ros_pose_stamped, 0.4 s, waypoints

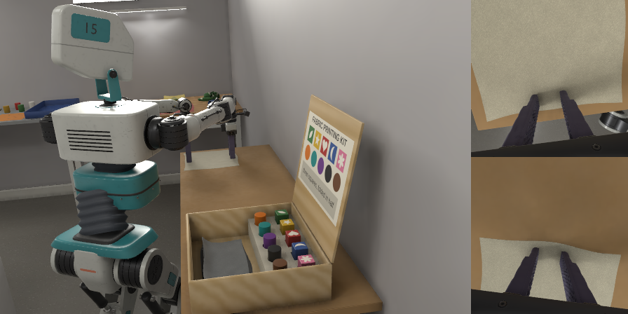R 649 -219 13, 0 -1 -100, -91 -42 0, 38. L 561 -31 13, 0 0 -100, -90 -43 0, 38. Base. Camera -1085 -856 642, 89 32 -33, 32 -95 -5
right_pose: {position: {x: 0.6489, y: -0.2190, z: 0.0134}, orientation: {x: 0.844, y: -0.537, z: 0.001, w: 0.003}}
right_gripper: {position: 0.0382}
left_pose: {position: {x: 0.5614, y: -0.0310, z: 0.0134}, orientation: {x: 0.847, y: -0.532, z: -0.002, w: 0.000}}
left_gripper: {position: 0.0379}
base: {forward: 0.0000, left: 0.0000, turn_left: 0.000}

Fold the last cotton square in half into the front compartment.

right_pose: {position: {x: 0.6488, y: -0.2188, z: 0.0103}, orientation: {x: 0.844, y: -0.537, z: 0.002, w: 0.003}}
right_gripper: {position: 0.0281}
left_pose: {position: {x: 0.5614, y: -0.0310, z: 0.0097}, orientation: {x: 0.845, y: -0.535, z: -0.002, w: 0.000}}
left_gripper: {position: 0.0280}
